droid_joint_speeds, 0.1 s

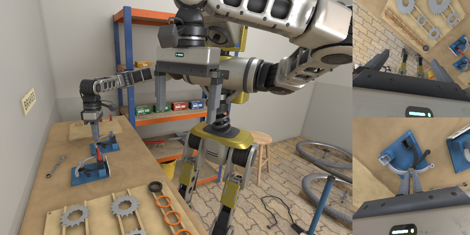R joints 31 71 -34 108 74 -93 -106, 384 -385 921, 0 0 -100, 73 69 0, 9. L joints 114 26 -93 80 -69 101 -124, 476 111 1167, 0 0 -100, 0 -100 0, 110. Torso joints 448. Base. Camera 785 310 1283, -77 -54 -34, -59 81 4

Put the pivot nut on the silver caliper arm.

[-0.15, 0.01, 0.15, 0.04, -0.02, 0.02, 2.07, 1.00, 0.00, -0.01, 0.00, 0.00, 0.00, 0.00, 0.00, 0.00, 0.000, 0.000, 0.000, 0.00]
